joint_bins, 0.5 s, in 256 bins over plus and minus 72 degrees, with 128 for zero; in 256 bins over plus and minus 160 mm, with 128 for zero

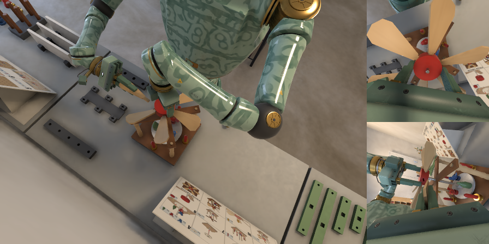R joints 25 42 -30 109 135 -68 8, 408 -87 244, 1 98 -17, 50 -15 -85, 4. L joints 79 19 -71 110 131 -138 -71, 398 42 258, -1 0 -100, 50 86 0, 67. Torso joints 347. Base. Camera 642 237 832, -36 -18 -92, -54 84 5

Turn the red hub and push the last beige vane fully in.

129 126 127 130 128 129 130 1 128 128 128 128 128 128 128 132 128 128 128 128
